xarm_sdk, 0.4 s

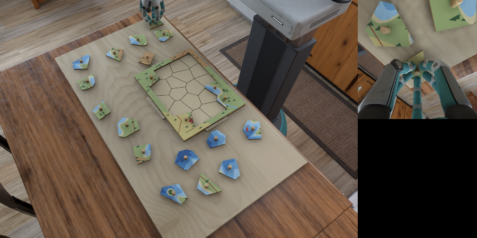R 394 -370 39, 0 0 -100, 1 -100 0, 24, tips 0 -20 147, 19 -6 146, 12 17 147, -12 16 147, -19 -6 146. Base. Camera 893 624 907, -28 -45 -85, -83 55 -1
arm.set_servo_cartesian([394.0, -369.8, 39.3, -179.8, -0.1, 0.4])
arm.set_gripper_position(131)
arm.move_thumb(0.0, -19.9, 146.8)
arm.move_index(18.9, -6.1, 146.4)
arm.move_middle(12.1, 16.6, 146.6)
arm.move_ring(-11.9, 16.1, 146.6)
arm.move_little(-19.2, -6.2, 146.4)
base.move(0.0, 0.0, 0.0)

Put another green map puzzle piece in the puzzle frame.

arm.set_servo_cartesian([393.6, -367.5, 38.5, -179.9, -0.1, 0.3])
arm.set_gripper_position(130)
arm.move_thumb(0.0, -20.2, 147.0)
arm.move_index(18.6, -6.2, 146.5)
arm.move_middle(12.2, 17.0, 146.0)
arm.move_ring(-11.6, 16.7, 146.7)
arm.move_little(-19.1, -6.1, 146.4)
